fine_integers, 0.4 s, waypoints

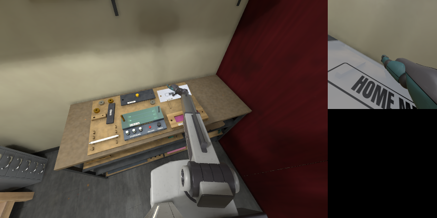R 901 10 821, 40 33 -86, 86 19 47, 0, tips 54 100 78, 22 34 68, 5 30 64, -11 29 63, -27 36 67. Base. Camera 29 164 1658, 60 -6 -80, -9 -100 0
90148,1007,82123,17497,23291,7921,0,5408,10016,7807,2176,3365,6816,527,2968,6384,-1122,2901,6336,-2729,3560,6671,0,0,0

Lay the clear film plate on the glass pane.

90312,1087,82048,17337,23039,8291,0,5408,9984,7830,2148,3342,5798,524,3068,5340,-1137,2921,5463,-2729,3460,6371,-16,-7,0
